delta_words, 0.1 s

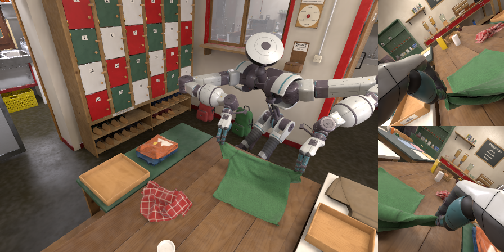R 211 722 1058, -13 96 -24, -46 -27 -85, 0, tips 20 47 154, 29 63 155, 6 62 155. L 576 722 822, -18 96 -21, 63 27 73, 0, tips 21 -48 154, 30 -63 155, 6 -61 154. Base. Camera 902, 1 51 86, 100 -2 0

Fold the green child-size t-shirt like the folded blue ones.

R left 16 down 8 near 20 tipnear 1 tipleft 1t502523492i500485494m500494497 L left 12 down 8 near 23 tipnear 1 tipleft 1 open 1t502478492i499515494m500505497 B500500500
